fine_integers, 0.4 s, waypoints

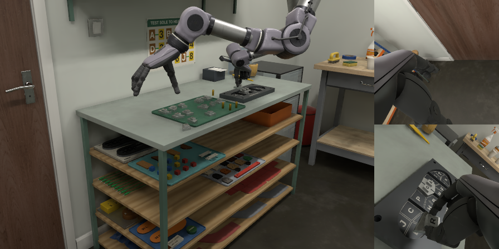R 164 -436 941, -1 -4 -100, -65 -76 4, 9, tips 15 28 124, 22 60 126, 5 45 63, -12 42 56, -28 40 51. L 592 425 1133, 0 0 -100, -100 0 0, 96, tips 15 12 123, 26 -105 124, 5 -106 125, -16 -106 122, -40 -102 103. Base. Camera 559 1398 1389, -5 -94 -35, -100 5 1
16435,-43566,94133,29080,-10773,81,944,1481,2813,12404,2160,6022,12568,500,4493,6259,-1174,4243,5578,-2774,4012,5085,59246,42459,113280,22208,-22214,4,9600,1501,1198,12309,2592,-10543,12444,500,-10619,12530,-1612,-10634,12168,-3972,-10202,10318,0,0,0

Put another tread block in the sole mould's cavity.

13912,-45767,91700,27251,-14808,-151,0,1579,3715,12198,2063,5064,12199,500,4497,6255,-1163,4247,5570,-2753,4020,5079,59250,42465,113285,22210,-22219,-5,9600,1500,1194,12310,2592,-10540,12445,500,-10616,12531,-1612,-10633,12168,-3972,-10201,10319,-2,-1,0
